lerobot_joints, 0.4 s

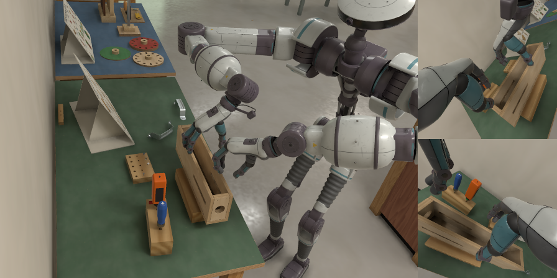R joints 104 53 -85 128 51 -101 98, 622 -194 1035, -5 -2 -100, 88 -47 -4, 100, tips 21 -2 153, 30 118 155, 6 118 154. L joints 132 40 -118 112 88 -22 13, 686 -25 1079, 10 -19 -98, -47 85 -22, 31, tips 21 -32 153, 30 -84 155, 6 -83 154. Torso joints 486. Base. Camera 1465 514 1888, -62 -51 -60, -70 70 13
{"right_j1.pos": 103.8, "right_j2.pos": 52.9, "right_j3.pos": -84.6, "right_j4.pos": 128.1, "right_j5.pos": 51.3, "right_j6.pos": -100.7, "right_j7.pos": 97.9, "right_grip.pos": 84, "right_thumb_x.pos": 21.0, "right_thumb_y.pos": -2.0, "right_thumb_z.pos": 153.4, "right_index_x.pos": 30.0, "right_index_y.pos": 118.2, "right_index_z.pos": 154.5, "right_middle_x.pos": 5.8, "right_middle_y.pos": 118.2, "right_middle_z.pos": 154.4, "left_j1.pos": 131.9, "left_j2.pos": 40.3, "left_j3.pos": -117.5, "left_j4.pos": 111.8, "left_j5.pos": 88.4, "left_j6.pos": -22.2, "left_j7.pos": 13.3, "left_grip.pos": 26, "left_thumb_x.pos": 21.1, "left_thumb_y.pos": -32.2, "left_thumb_z.pos": 153.4, "left_index_x.pos": 30.0, "left_index_y.pos": -83.7, "left_index_z.pos": 154.7, "left_middle_x.pos": 5.8, "left_middle_y.pos": -83.0, "left_middle_z.pos": 154.4, "t1.pos": 486.2, "forward.pos": 0.0, "left.pos": 0.0, "turn_left.pos": 0.0}

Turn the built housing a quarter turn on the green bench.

{"right_j1.pos": 101.9, "right_j2.pos": 53.2, "right_j3.pos": -85.7, "right_j4.pos": 129.2, "right_j5.pos": 46.3, "right_j6.pos": -98.3, "right_j7.pos": 98.8, "right_grip.pos": 84, "right_thumb_x.pos": 21.0, "right_thumb_y.pos": -1.9, "right_thumb_z.pos": 153.5, "right_index_x.pos": 30.0, "right_index_y.pos": 117.8, "right_index_z.pos": 155.0, "right_middle_x.pos": 5.8, "right_middle_y.pos": 118.4, "right_middle_z.pos": 154.5, "left_j1.pos": 131.7, "left_j2.pos": 40.3, "left_j3.pos": -117.5, "left_j4.pos": 111.7, "left_j5.pos": 88.4, "left_j6.pos": -22.1, "left_j7.pos": 13.2, "left_grip.pos": 26, "left_thumb_x.pos": 21.2, "left_thumb_y.pos": -32.3, "left_thumb_z.pos": 153.4, "left_index_x.pos": 29.9, "left_index_y.pos": -84.4, "left_index_z.pos": 155.1, "left_middle_x.pos": 5.8, "left_middle_y.pos": -83.4, "left_middle_z.pos": 154.6, "t1.pos": 486.9, "forward.pos": -0.2, "left.pos": 0.0, "turn_left.pos": 0.0}
